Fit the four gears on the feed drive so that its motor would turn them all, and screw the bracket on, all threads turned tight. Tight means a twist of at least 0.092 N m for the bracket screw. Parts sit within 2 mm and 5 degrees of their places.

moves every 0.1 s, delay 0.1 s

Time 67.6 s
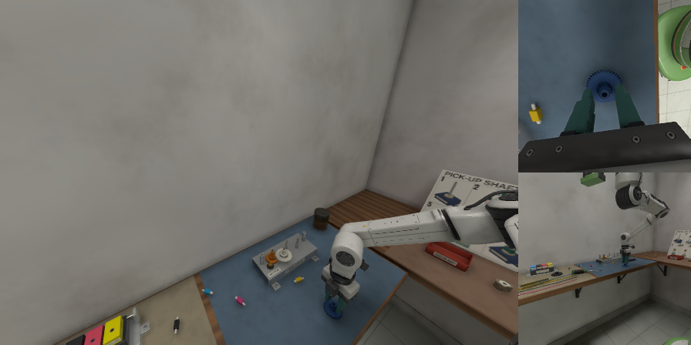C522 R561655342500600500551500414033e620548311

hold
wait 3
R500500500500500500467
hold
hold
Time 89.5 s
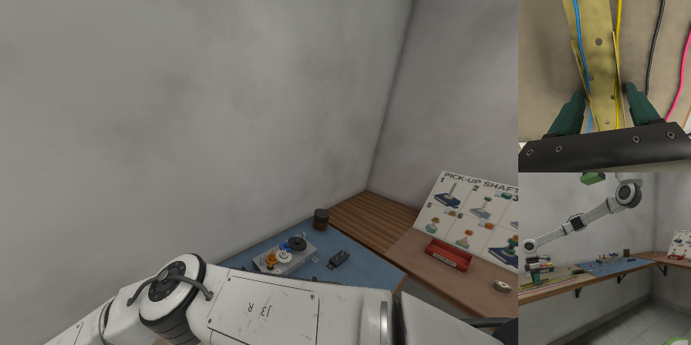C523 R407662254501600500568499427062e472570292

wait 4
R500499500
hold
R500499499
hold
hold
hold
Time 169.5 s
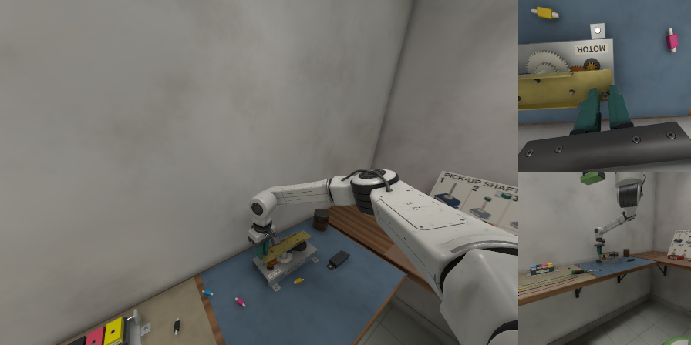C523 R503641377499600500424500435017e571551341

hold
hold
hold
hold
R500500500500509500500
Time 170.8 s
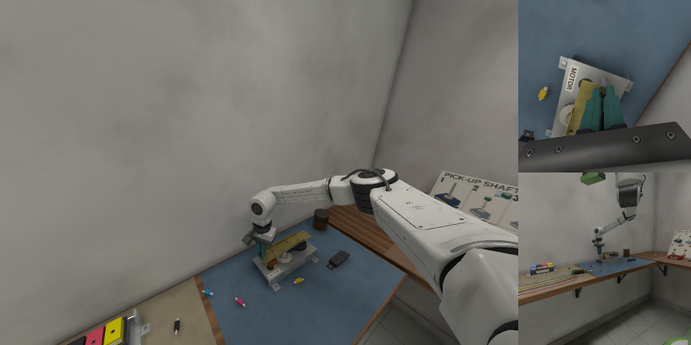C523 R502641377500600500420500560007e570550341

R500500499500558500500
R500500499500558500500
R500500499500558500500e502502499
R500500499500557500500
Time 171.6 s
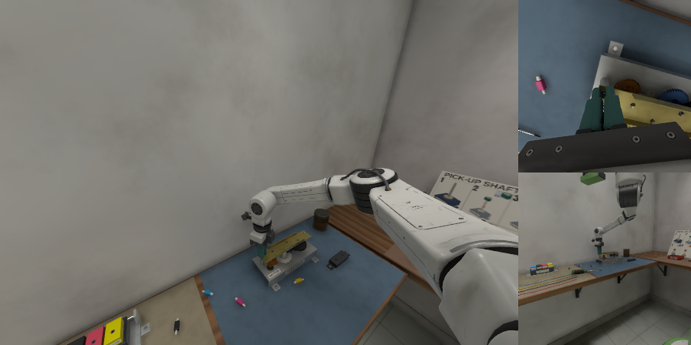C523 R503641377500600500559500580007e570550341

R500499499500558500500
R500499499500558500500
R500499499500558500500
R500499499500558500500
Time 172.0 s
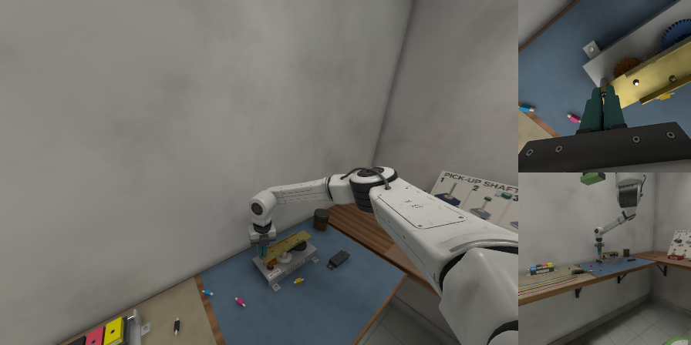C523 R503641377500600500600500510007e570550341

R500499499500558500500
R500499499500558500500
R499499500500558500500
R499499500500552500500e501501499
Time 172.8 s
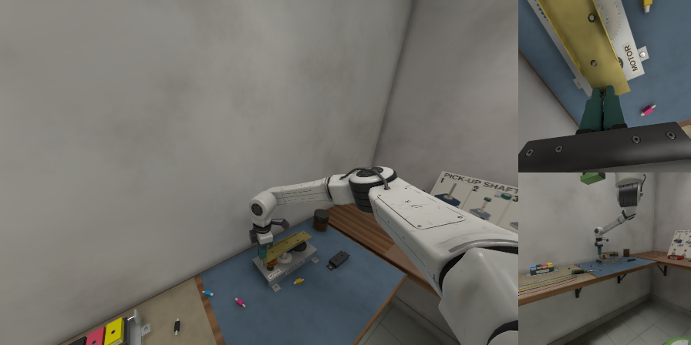C523 R503642377500600500531500405007e570550342

hold
R500499499500512500500
R500499499500524500500
R500499499500529500500
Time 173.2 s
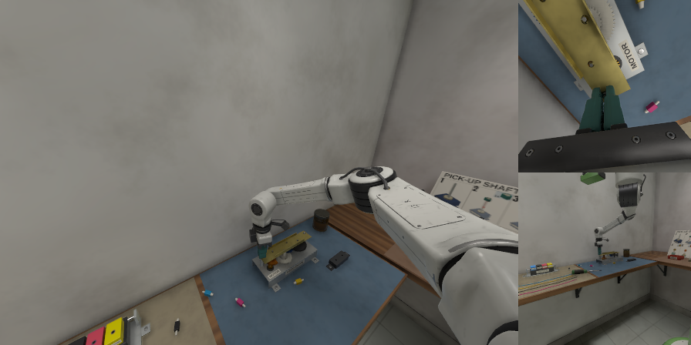C523 R503642377500600500519500402007e569549342

R500499499500527500500
R500499499500518500500
hold
hold
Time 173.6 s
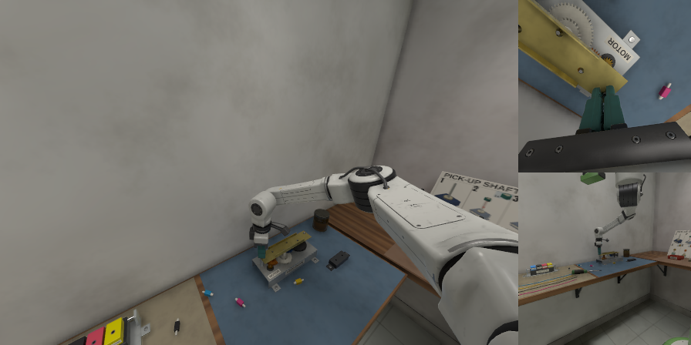C523 R503642377500600500489500401007e569549342

hold
R500500500500500500500
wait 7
R500500500500500500523
hold
hold
hold
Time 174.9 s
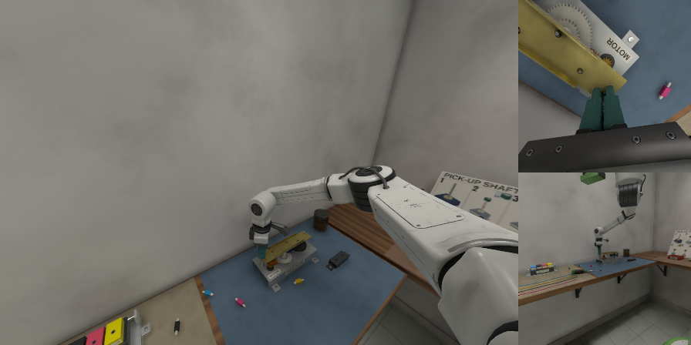C523 R503642377500600500489500401007e569549342

hold
hold
hold
hold
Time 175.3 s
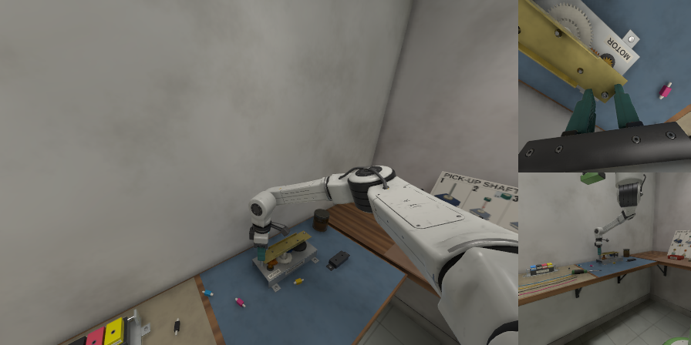C523 R503642377500600500489500401030e569549342

R500498500
R500492500500501501500
R500485499
R500475499
R500469499
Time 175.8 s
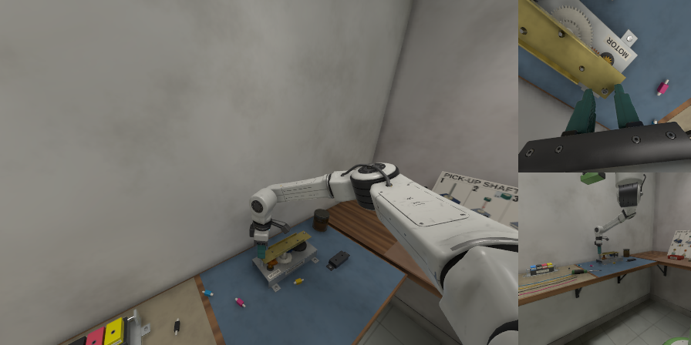C523 R502638377499600500488500401030e570547342

R501466500
R501469500
R500476500
R500484500
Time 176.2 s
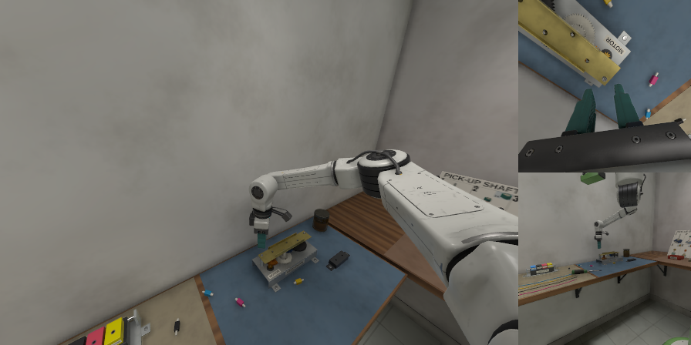C523 R503623377499600500488500401030e573538341

R500492499
hold
hold
hold
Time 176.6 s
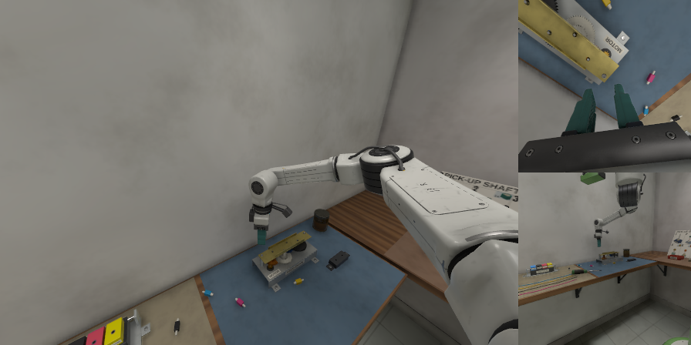C523 R503621377499600500488500401030e573536341

hold
hold
hold
hold
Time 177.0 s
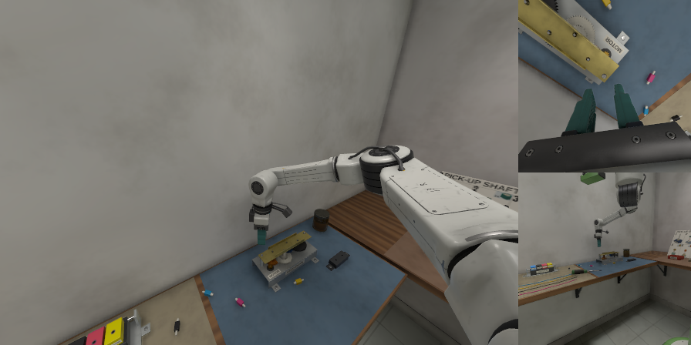C523 R503622377499600500488500401030e573536341

hold
hold
hold
hold
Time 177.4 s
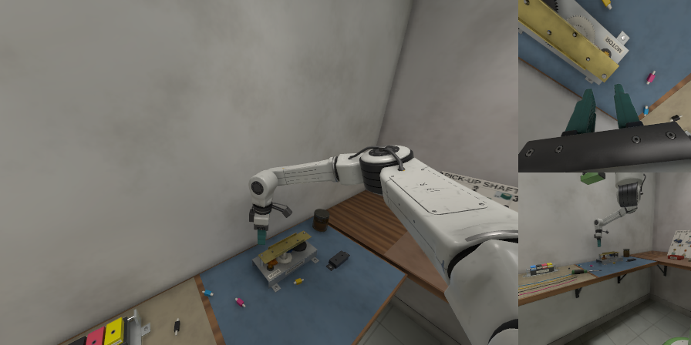C523 R503622377499600500488500401030e573537341

done
